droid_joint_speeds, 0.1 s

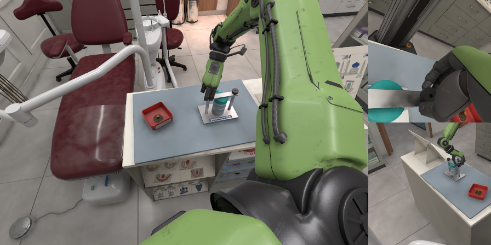R joints -63 143 67 77 18, 476 -380 148, 10 4 -99, -65 76 -3, 18, tips 15 30 124, 24 63 124, 6 64 124, -10 41 62. Torso joints 679. Base. Camera 113 -38 624, 50 -30 -81, -52 -86 0

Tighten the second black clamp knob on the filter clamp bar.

[0.19, -0.16, 0.43, -0.75, 1.05, 0.96, -0.008, -0.040, 0.023, 0.002, 0.018, 0.013, 0.001, 0.013, 0.014, 0.000, 0.000, -0.015, 0.043, 0.000, 0.000, 0.00]
